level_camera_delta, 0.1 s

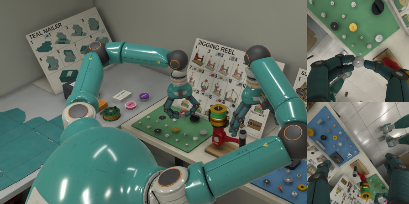R 246 899 1307, 0 100 1, -97 0 -24, 126, tips 0 -75 146, 12 74 147, -12 74 147. L 24 1033 1591, 0 100 0, 100 0 3, 19, tips 0 21 130, 12 -15 131, -12 -15 131. Base. Camera 1153, -4 52 85, 100 8 0

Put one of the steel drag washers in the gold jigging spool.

R500500500500500500500 L530462486500500500485t500497498i500503499m500502499 B500500500
